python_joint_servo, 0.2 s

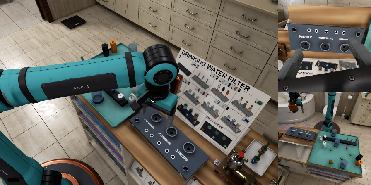R joints 48 -7 95 0 92 -48, 407 -385 277, 0 0 -100, 0 100 0, 89. Camera 48 -571 844, 55 38 -74, 54 -84 -3
arm.servo_j([0.839, -0.127, 1.658, 0.002, 1.611, -0.837])
arm.gripper.move(0.089)

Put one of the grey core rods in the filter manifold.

arm.servo_j([0.720, -0.169, 1.719, 0.002, 1.593, -0.700])
arm.gripper.move(0.049)
